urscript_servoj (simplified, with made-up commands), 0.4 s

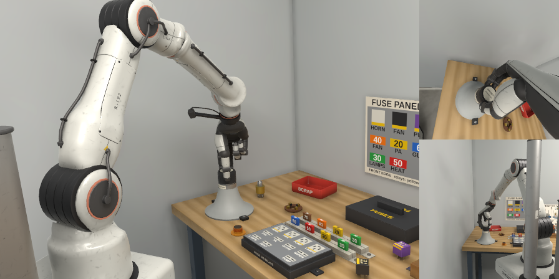R joints 7 24 99 15 42 -62, 676 -11 133, -14 -7 -99, 89 42 -15, 50, tips 22 31 177, 34 102 178, 8 102 178, -15 61 80, -31 60 73. Torso joints 562. Base. Camera -452 -544 536, 86 45 -22, 44 -89 -7
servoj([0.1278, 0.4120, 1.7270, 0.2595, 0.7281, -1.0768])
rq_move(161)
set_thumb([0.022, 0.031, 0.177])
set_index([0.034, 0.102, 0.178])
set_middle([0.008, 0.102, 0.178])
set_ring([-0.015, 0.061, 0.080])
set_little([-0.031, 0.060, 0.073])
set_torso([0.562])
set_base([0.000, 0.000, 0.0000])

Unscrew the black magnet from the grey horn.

servoj([0.1711, 0.5431, 1.5165, 0.2486, 1.1564, -1.8269])
rq_move(189)
set_thumb([0.024, 0.071, 0.164])
set_index([0.031, 0.081, 0.173])
set_middle([0.008, 0.083, 0.171])
set_ring([-0.015, 0.061, 0.079])
